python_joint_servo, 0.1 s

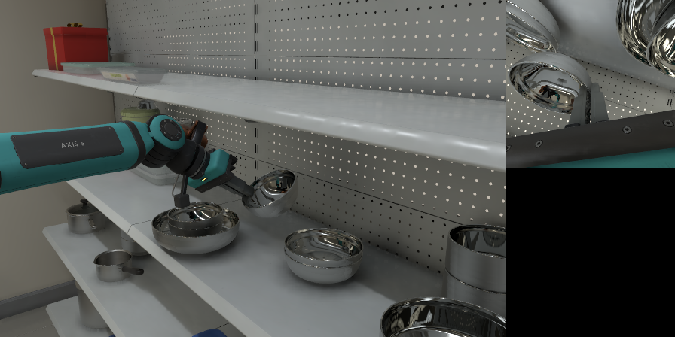R joints -17 -26 119 -36 41 10, 557 58 134, 81 -17 -57, -16 86 -48, 4. Camera 25 -695 430, 57 78 -26, 81 -59 0
arm.servo_j([-0.293, -0.454, 2.076, -0.637, 0.719, 0.177])
arm.gripper.move(0.004)

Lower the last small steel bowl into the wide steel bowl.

arm.servo_j([-0.448, -0.482, 2.062, -0.596, 0.872, 0.111])
arm.gripper.move(0.000)
